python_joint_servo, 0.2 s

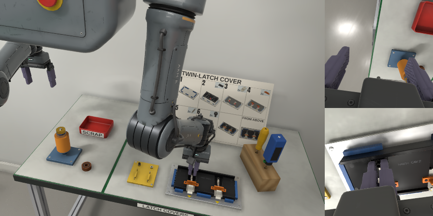R joints -21 -4 21 85 -8 -64 -14, 239 -345 847, 0 0 -100, 0 -100 0, 8. L joints -10 -5 14 110 4 -100 -18, 360 308 1049, 0 -6 -100, -1 -100 6, 94. Torso joints 725. Base. Camera -504 -308 1614, 82 11 -56, 19 -98 8
right.servo_j([-0.359, -0.073, 0.363, 1.484, -0.135, -1.118, -0.246])
right.gripper.move(0.008)
left.servo_j([-0.173, -0.089, 0.240, 1.923, 0.065, -1.746, -0.323])
left.gripper.move(0.094)
torso.move(0.725)
base.move(0.000, 0.000, 0.000)

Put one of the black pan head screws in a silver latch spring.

right.servo_j([-0.356, -0.071, 0.363, 1.477, -0.134, -1.115, -0.246])
right.gripper.move(0.000)
